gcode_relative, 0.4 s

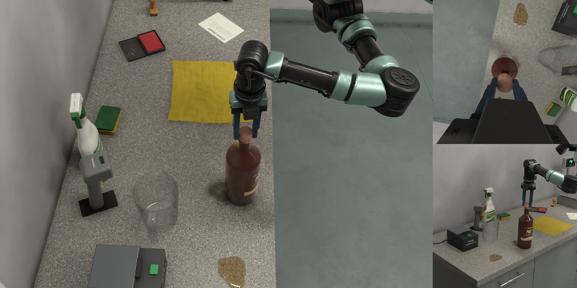R 383 -88 281, 0 0 -100, 56 -83 1, 34. Camera 1073 179 1217, -54 -27 -80, -45 89 0

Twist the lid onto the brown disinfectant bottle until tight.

G91 G1 X0.1 Y-0.1 Z-0.3 A0.2 B0.0 C-35.2 S0.0
